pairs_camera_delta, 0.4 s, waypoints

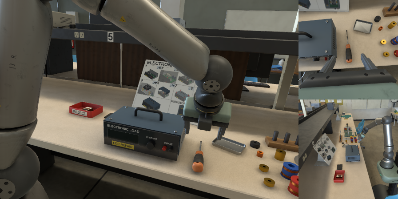R 157 95 570, 12 66 74, 95 14 -28, 80. Base. Camera 388, 6 -95 -30

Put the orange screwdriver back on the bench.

position x=+3 y=-81 z=-30 rotation rx=-14.9 ry=-2.2 rz=+4.2 | base forward=+0 left=+0 turn_left=+0.0
